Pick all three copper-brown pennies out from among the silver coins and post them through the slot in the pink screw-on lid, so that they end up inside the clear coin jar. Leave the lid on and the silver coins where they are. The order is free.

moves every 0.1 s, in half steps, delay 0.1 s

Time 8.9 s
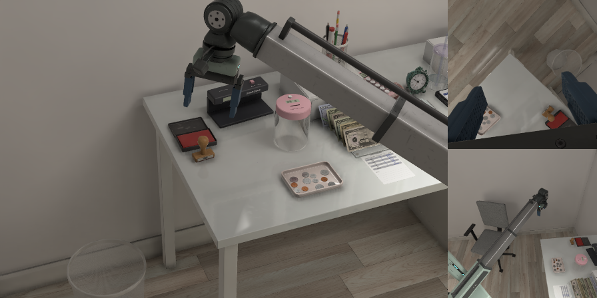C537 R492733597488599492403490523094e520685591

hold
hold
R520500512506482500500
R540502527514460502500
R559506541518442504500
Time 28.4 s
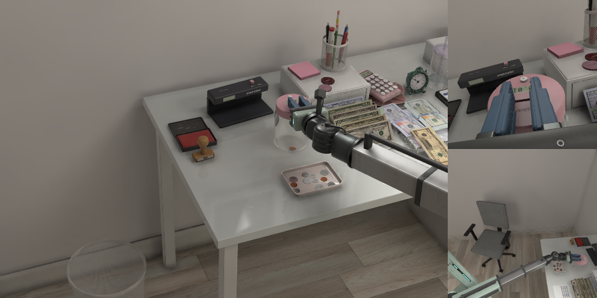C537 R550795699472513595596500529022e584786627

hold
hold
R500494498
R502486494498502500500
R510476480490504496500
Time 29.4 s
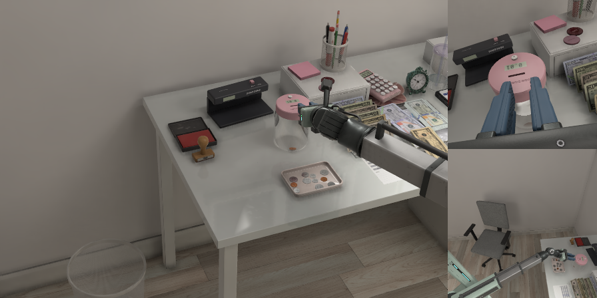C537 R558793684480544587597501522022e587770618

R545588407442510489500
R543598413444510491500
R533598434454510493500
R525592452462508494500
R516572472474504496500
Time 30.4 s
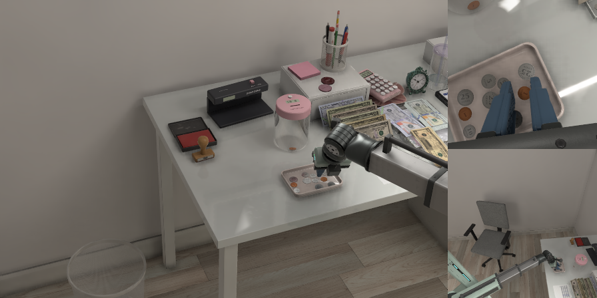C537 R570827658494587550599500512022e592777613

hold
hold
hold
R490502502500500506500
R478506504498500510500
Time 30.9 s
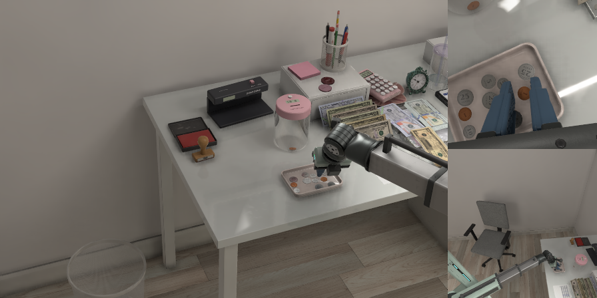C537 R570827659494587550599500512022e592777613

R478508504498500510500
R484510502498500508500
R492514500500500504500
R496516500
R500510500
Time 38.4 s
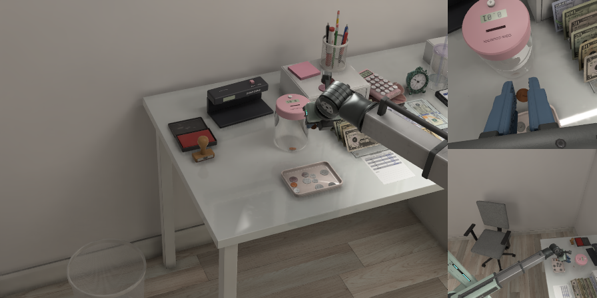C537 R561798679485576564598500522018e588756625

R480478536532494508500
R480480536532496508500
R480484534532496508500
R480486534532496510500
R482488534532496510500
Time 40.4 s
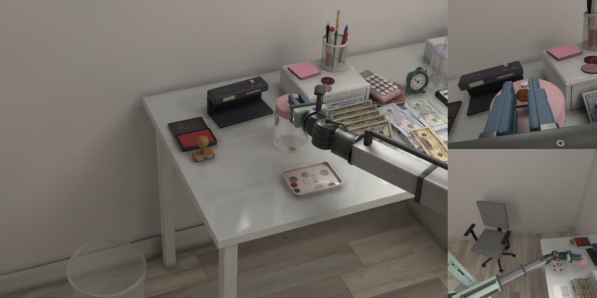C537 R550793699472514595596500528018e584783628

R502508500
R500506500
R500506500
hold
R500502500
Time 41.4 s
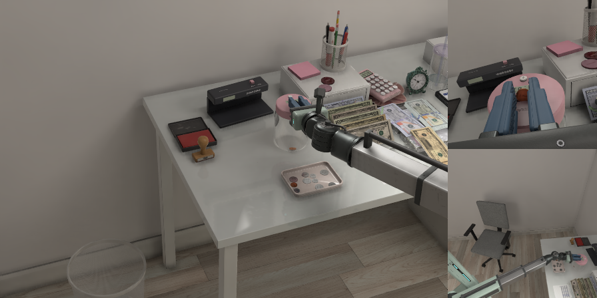C537 R550795699472515595596500528018e584785627

hold
hold
hold
hold
hold
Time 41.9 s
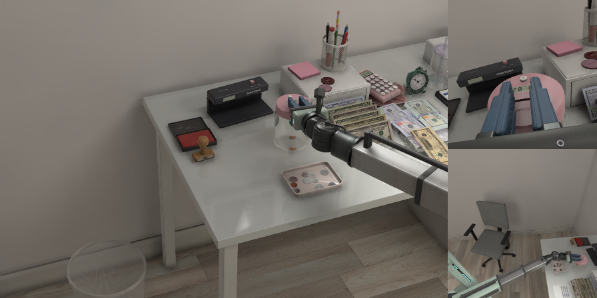C537 R550795699472515595596500528022e584785627

hold
hold
hold
hold
hold
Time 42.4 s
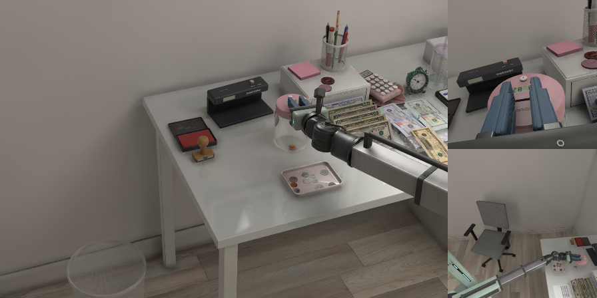C537 R550795699472515595596500528022e584785627

hold
hold
hold
R502492498
R502484494498500500500
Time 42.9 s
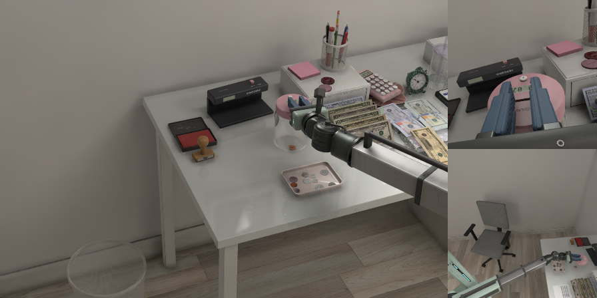C537 R550795699472515595596500528022e584785627

R502478482490504498500
R504474468482508496500
R503484446472512492500
R501506426462516490500
R497530408454518493500
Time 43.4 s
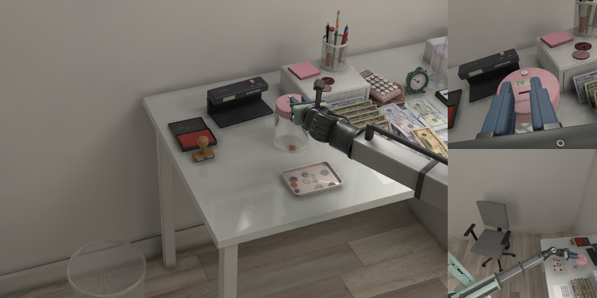C537 R551790690480532593598500521022e582774622

R495550404450520493500
R493562408452520495500
R493574412454520497500
R495584418454520499500
R497586428458518499500
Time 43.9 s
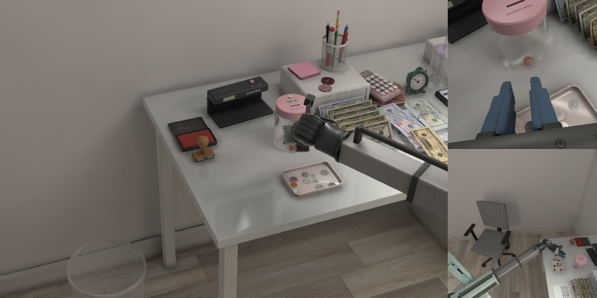C537 R550806664497570572600501503022e572766609

R495584442464516500500
R495574458470512502500
R500558478482508500500
R500540490492504500500
R500520496
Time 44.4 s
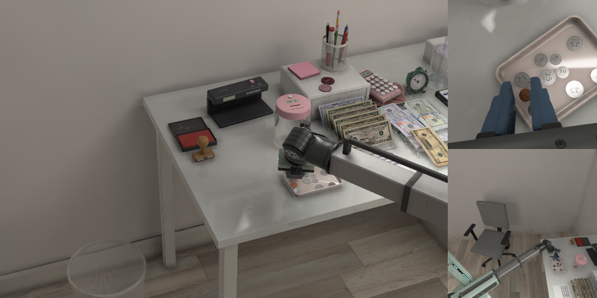C537 R549826652505586551600500491022e567775608

R500506500498500500500
hold
R500500500
hold
hold
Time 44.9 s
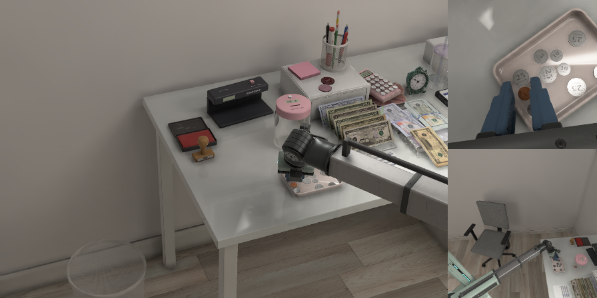C537 R549827652504587550600500491022e567777609

hold
hold
R514502502500498496500
R526506506500494492500
R526508506500494492500
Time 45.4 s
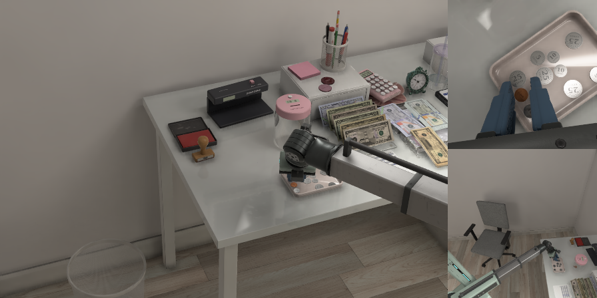C537 R551827652506586550600498493022e568777609

R520510504498496492500
R512514502
R504516500500498498500
R500510500
R500504500
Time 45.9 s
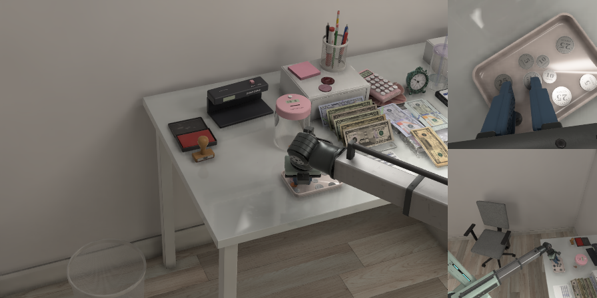C537 R555831653508586550600493496022e570780610

R506504498
R512504494
R516504492
R516504492
R518504494
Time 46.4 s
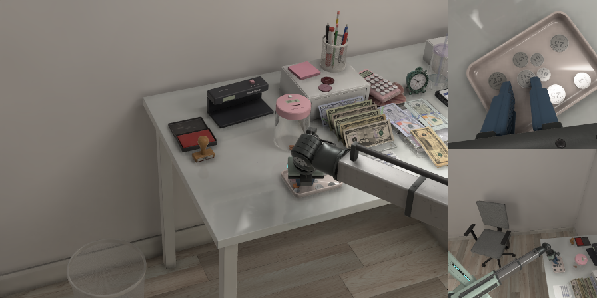C537 R557831652507586550600494496022e572780608

R518504494
R518504494
R516502492
R510502496
R504498498498502500500
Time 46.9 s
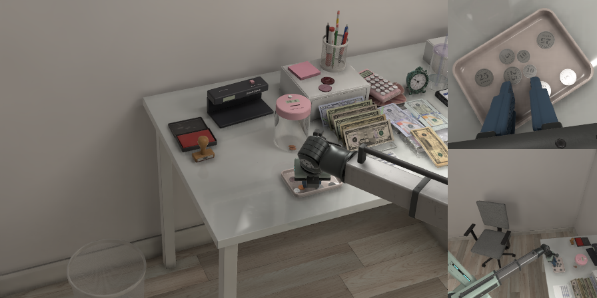C537 R561831650507586550600494496022e576780606

R498490500484508502500
R492484502470514506500
R482490502458528513500
R474498498452540517500
R478504500454538517500
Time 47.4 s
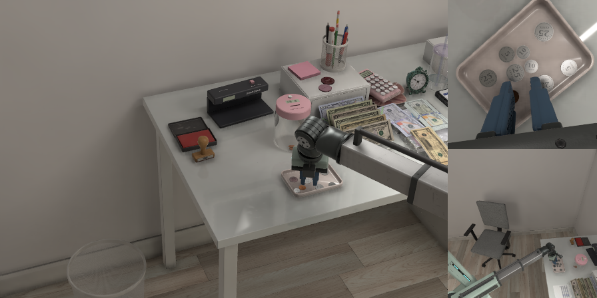C537 R559829650507596526598498481022e574774616

R488508498462528516500
R496506500478514510500
hold
R500500500
hold
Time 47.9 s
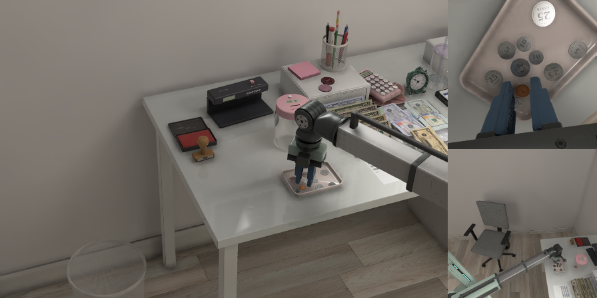C537 R556830650501600502593500464022e574772631

hold
hold
hold
hold
R498506500500508500500
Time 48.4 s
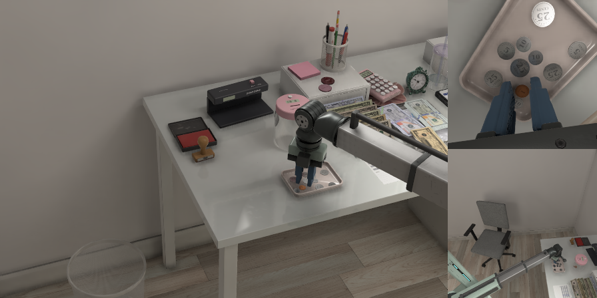C537 R556830650501600503593500465022e574772631

R498512500500516500500
R500512502
R500510502
R500510500
R500508500
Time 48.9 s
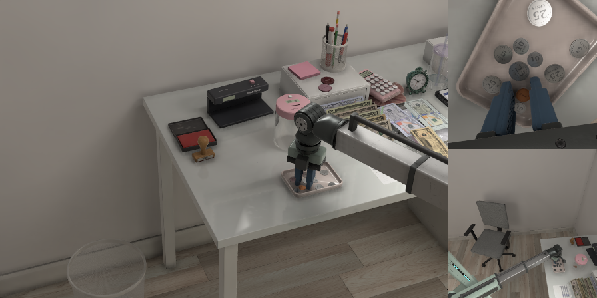C537 R556832650501600502591500458022e574774632

R500504500
R500504500500500500497
hold
hold
hold
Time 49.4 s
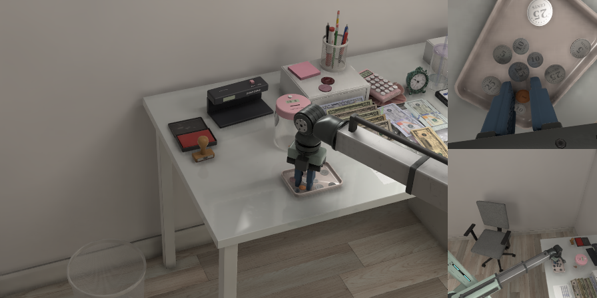C537 R556833650501600502591500458022e574775632

R498504500500500500497
hold
hold
hold
R500484502502500500500
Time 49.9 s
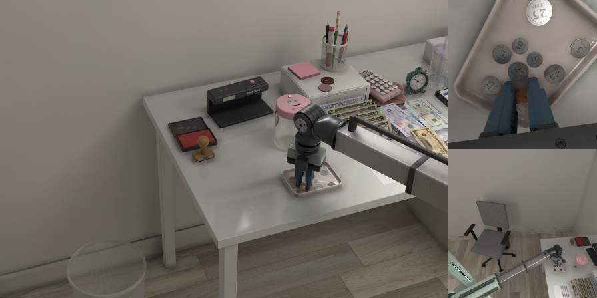C537 R556833650501600502591500458018e574775632

R500460506506498498500
R498442514512490494500
R496434520520484492500
R496434528526482490500
R496438534528480490500
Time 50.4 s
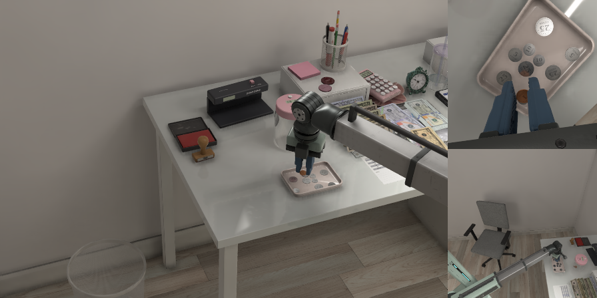C537 R555820653505599514594500465018e572765630

R494446538530478492500
R496452538530478494500
R497458540530480494500
R495462540530480494500
R495466540530480496500
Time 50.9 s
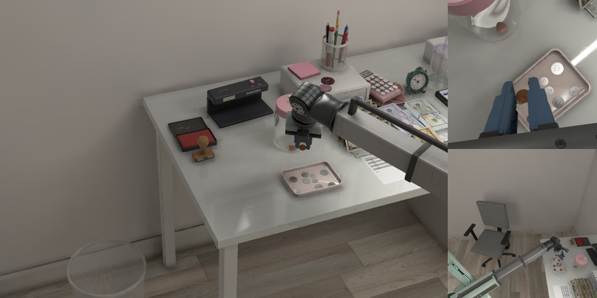C537 R554806664506591542599500485018e570756624

R495468540530480498500
R496474538530482500500
R496474538530482500500
R496476538528482500500
R496478538530482502500
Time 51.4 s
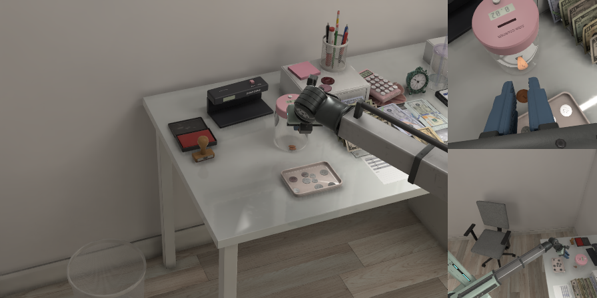C537 R553798675498576565600500503018e573756621

R496482538530482504500
R496484538530484504500
R496486538528484504500
R496486536528486506500
R498488536528486508500
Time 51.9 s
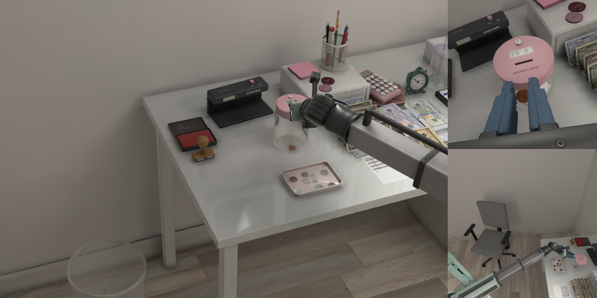C537 R552793686484555582598500519018e579762621

R496490536528488508500
R498492538530490508500
R498496536530494508500
R498500532528498508500
R496504526526500508500
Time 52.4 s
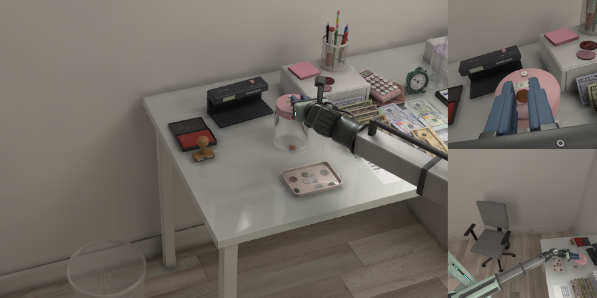C537 R551791695474529592596500528018e584773625

R496504520522500506500
R498508514516500504500
R498504508510500502500
hold
hold
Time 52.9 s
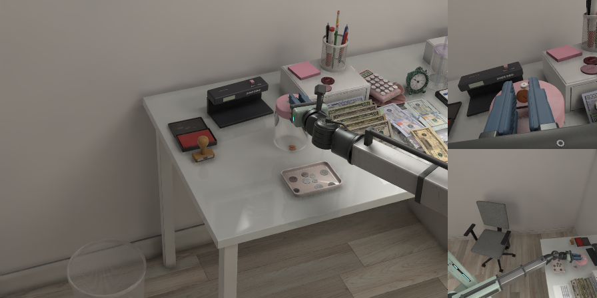C537 R550792700472514595596500528018e584783628

hold
hold
hold
hold
R500504500498498500500
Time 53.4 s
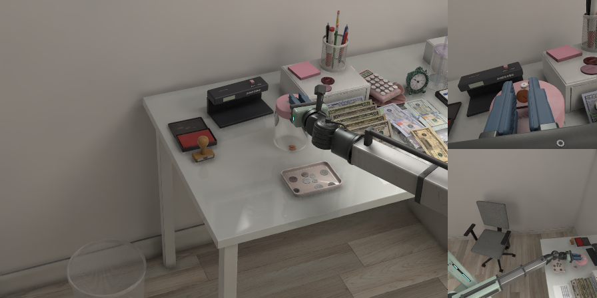C537 R550792700473514595596500528018e584783628

R500508498496498500500
R500510498
R500508500
R500506500
R500508500
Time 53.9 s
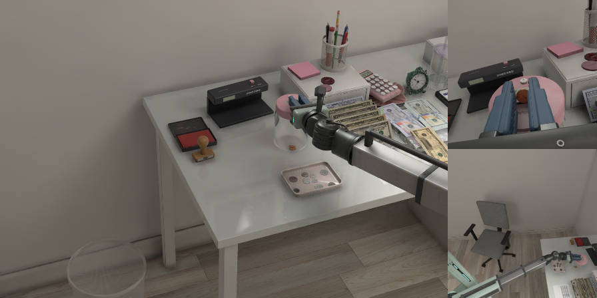C537 R550794699472515595596500529018e585783628

hold
R500502500
hold
hold
R500500500500500500504
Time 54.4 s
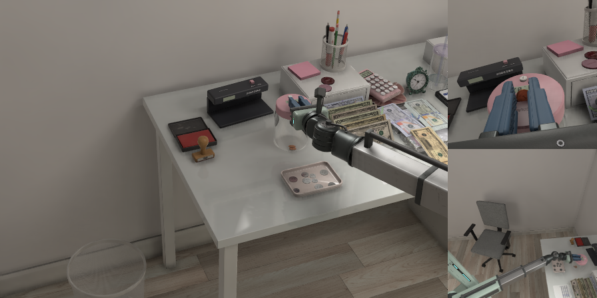C537 R550795699472515595596500529018e585784628

hold
hold
hold
hold
hold
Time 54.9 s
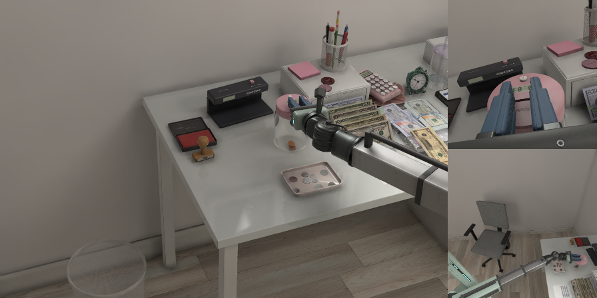C537 R550795699472515595596500529022e585784628

hold
hold
R500486496498500500500
R502470492494500498540
R508458484482500494540
